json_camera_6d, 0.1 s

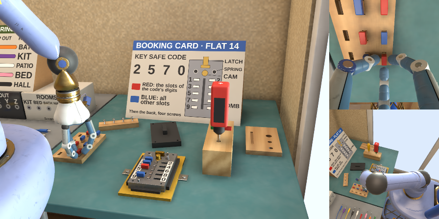R -242 114 851, 5 93 36, 73 21 -65, 18, tips 0 -18 147, 15 8 146, -15 9 147. Base. Camera 1197, -4 -93 -36
{"arm": {"position": [-0.242, 0.114, 0.851], "rotation": [0.687, -0.287, 0.667, 0.725, 0.214, -0.655], "gripper": 0.018, "thumb": [0.000, -0.018, 0.147], "index": [0.015, 0.008, 0.146], "middle": [-0.015, 0.009, 0.147]}, "base": [0.000, 0.000, 0.000]}

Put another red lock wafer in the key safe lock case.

{"arm": {"position": [-0.242, 0.114, 0.851], "rotation": [0.687, -0.288, 0.667, 0.725, 0.215, -0.655], "gripper": 0.009, "thumb": [0.000, -0.012, 0.147], "index": [0.011, 0.006, 0.146], "middle": [-0.010, 0.005, 0.147]}, "base": [0.000, 0.000, 0.000]}
